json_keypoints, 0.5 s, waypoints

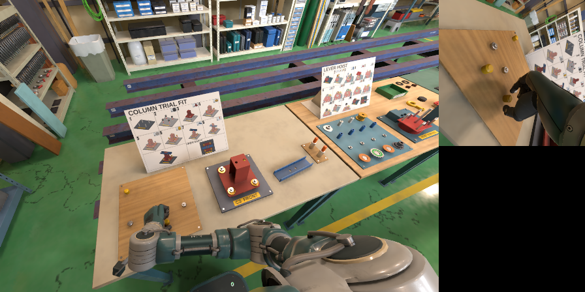R 381 95 888, 12 -36 -93, 95 30 0, 19, tips 15 23 124, 15 71 125, 6 43 74, -10 40 66, -21 39 59. Base. Head -20 49. Camera 125 -28 1558, 61 -22 -76, -34 -94 0
{"arm": {"points": [367.0, 138.8, 999.1, 362.0, 89.5, 888.1, 399.6, 101.5, 888.1], "thumb": [15.3, 22.6, 124.2], "index": [14.8, 71.0, 125.2], "middle": [6.2, 43.2, 74.1], "ring": [-10.0, 40.4, 66.3], "little": [-21.1, 39.4, 59.2]}, "base": [0.0, 0.0, 0.000], "head": [-0.349, 0.859]}

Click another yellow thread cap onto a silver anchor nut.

{"arm": {"points": [366.9, 138.4, 993.9, 365.2, 90.1, 882.8, 396.4, 100.1, 882.9], "thumb": [15.3, 27.6, 124.2], "index": [14.8, 65.9, 125.2], "middle": [5.8, 43.6, 73.6], "ring": [-10.1, 40.4, 66.3], "little": [-21.7, 39.4, 59.4]}, "base": [0.1, -0.1, 0.000], "head": [-0.341, 0.859]}
